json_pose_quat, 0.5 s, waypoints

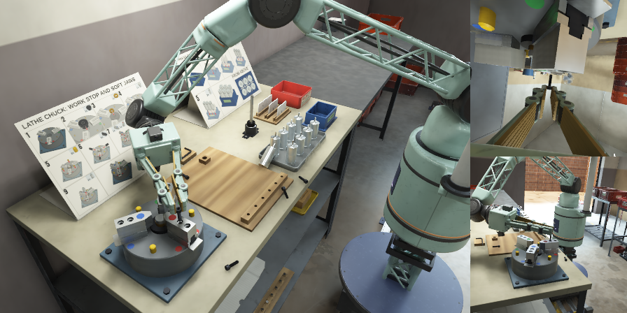R 510 747 182, -83 54 -11, -55 -84 0, 11. Base. Camera 94 1133 701, 45 -67 -58, -83 -56 1
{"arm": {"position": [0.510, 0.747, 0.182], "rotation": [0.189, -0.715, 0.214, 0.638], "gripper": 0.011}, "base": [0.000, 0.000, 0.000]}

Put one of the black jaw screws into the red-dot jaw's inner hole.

{"arm": {"position": [0.511, 0.746, 0.172], "gripper": 0.000}}
